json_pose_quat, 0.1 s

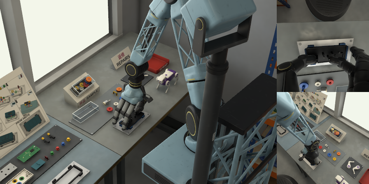R 529 -97 825, -1 9 -100, -3 100 9, 34, tips 0 -30 157, 30 94 176, 0 26 160, -30 94 176. Camera -540 1043 2237, 52 -58 -63, -73 -68 1
{"arm": {"position": [0.529, -0.097, 0.825], "rotation": [0.003, 0.013, -0.999, -0.046], "gripper": 0.034, "thumb": [0.000, -0.030, 0.157], "index": [0.030, 0.094, 0.176], "middle": [0.000, 0.026, 0.160], "ring": [-0.030, 0.094, 0.176]}}

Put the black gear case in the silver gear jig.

{"arm": {"position": [0.526, -0.097, 0.824], "rotation": [0.003, 0.014, -0.999, -0.048], "gripper": 0.035, "thumb": [0.000, -0.031, 0.158], "index": [0.030, 0.095, 0.176], "middle": [0.000, 0.027, 0.160], "ring": [-0.030, 0.095, 0.176]}}
